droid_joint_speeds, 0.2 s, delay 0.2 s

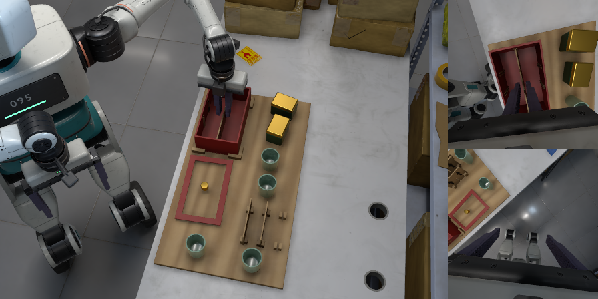R joints 118 11 -93 95 -62 90 -96, 373 17 261, 0 0 -100, 0 -100 0, 128. L joints 95 119 -98 130 -94 89 146, 214 484 85, 0 -1 -100, 71 71 0, 16. Torso joints 299. Base. Camera 1016 66 1272, -48 25 -84, 50 87 -3

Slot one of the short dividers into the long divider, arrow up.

[0.01, 0.00, 0.01, -0.01, 0.01, 0.02, 0.00, 0.00, 0.03, -0.59, 0.17, -0.23, 0.17, 0.15, -1.04, 0.87, -0.008, 0.000, 0.000, 0.00]
